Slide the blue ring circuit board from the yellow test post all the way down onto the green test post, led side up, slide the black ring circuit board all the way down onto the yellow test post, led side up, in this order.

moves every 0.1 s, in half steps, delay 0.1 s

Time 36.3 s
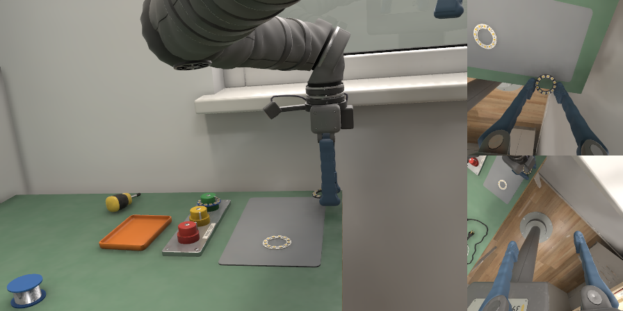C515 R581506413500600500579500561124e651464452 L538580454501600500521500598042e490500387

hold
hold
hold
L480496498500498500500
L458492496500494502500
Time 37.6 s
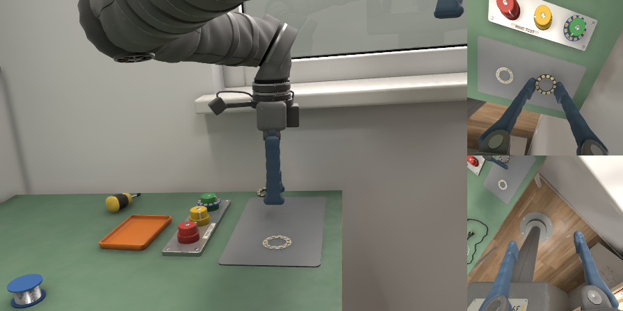C515 R581506413500600500579500561124e651464452 L511576451495600500510501600042e475495379

L386498489499486508500e459496468
L390500489499486508500
L404502490499488506500
L420506493499490504500
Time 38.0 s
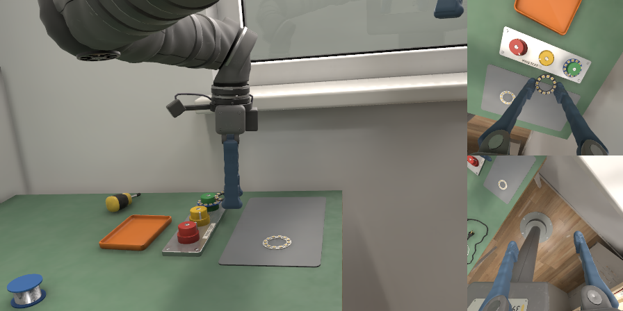C515 R581506413500600500579500561124e651464452 L492576449492600499502501600042e468494374

L446514494
L470520496
L488518498
hold
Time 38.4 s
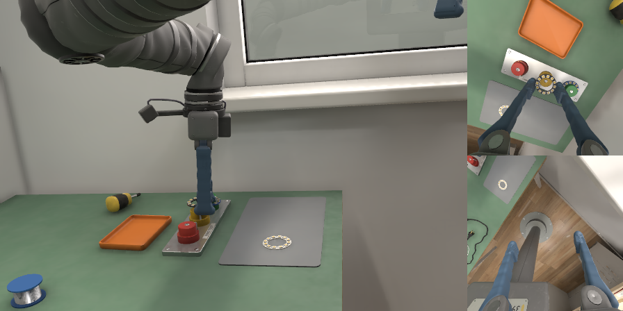C515 R581506413500600500579500561124e651464452 L482578448490600499497501600042e465495371

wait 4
L500500500
hold
hold
L500502500
L500504500
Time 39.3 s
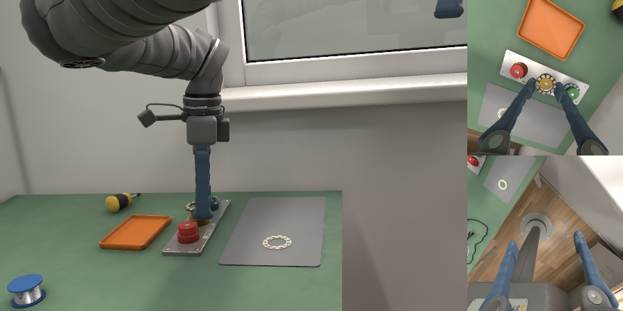C515 R581506413500600500579500561124e651464452 L481579448490599499497501600042e465495371

hold
L500506502
L500506502
L500506500
